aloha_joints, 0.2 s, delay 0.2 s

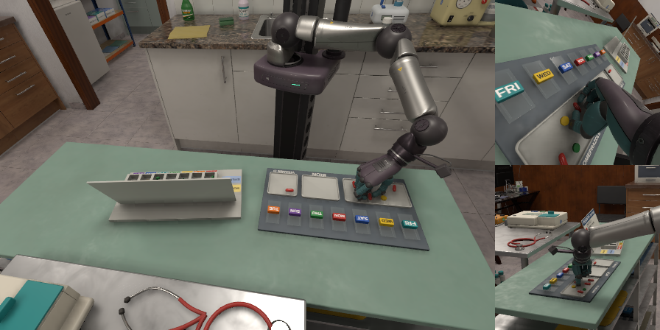R joints -96 91 -72 69 45 66 87, 414 435 808, 1 0 -100, 70 -71 0, 9, tips 18 30 106, 18 64 108, 6 44 74, -10 40 66, -21 39 59. Torso joints 706. Base. Camera 988 385 1414, -61 -38 -69, -50 87 -4
[-1.674, 1.584, -1.265, 1.209, 0.793, 1.156, 1.519, 0.09, 0.018, 0.030, 0.106, 0.018, 0.064, 0.108, 0.006, 0.044, 0.074, -0.010, 0.040, 0.066, -0.021, 0.039, 0.059, 0.706, 0.000, 0.000, 0.000]

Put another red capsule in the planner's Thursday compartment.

[-1.672, 1.587, -1.263, 1.206, 0.794, 1.154, 1.521, 0.02, 0.018, 0.035, 0.106, 0.019, 0.060, 0.107, 0.006, 0.044, 0.074, -0.010, 0.040, 0.066, -0.021, 0.039, 0.059, 0.706, 0.000, 0.000, 0.000]
